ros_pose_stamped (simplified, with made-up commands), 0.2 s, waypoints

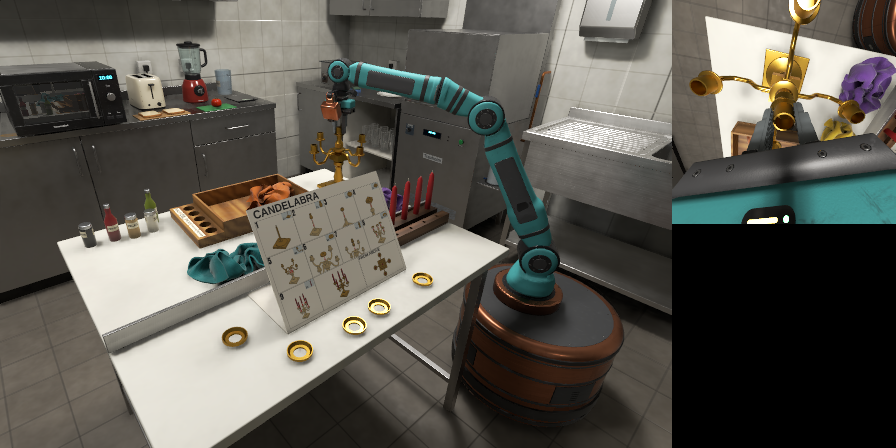R 846 272 251, 0 0 -100, -98 -18 0, 28. Base. Camera -71 1541 663, 52 -71 -47, -80 -60 2
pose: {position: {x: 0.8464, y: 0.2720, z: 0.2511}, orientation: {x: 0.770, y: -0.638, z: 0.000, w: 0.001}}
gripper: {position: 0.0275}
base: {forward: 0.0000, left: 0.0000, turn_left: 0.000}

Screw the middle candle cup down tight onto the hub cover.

pose: {position: {x: 0.8469, y: 0.2717, z: 0.2507}, orientation: {x: 0.549, y: -0.836, z: 0.000, w: 0.002}}
gripper: {position: 0.0004}
base: {forward: 0.0009, left: -0.0002, turn_left: 0.000}
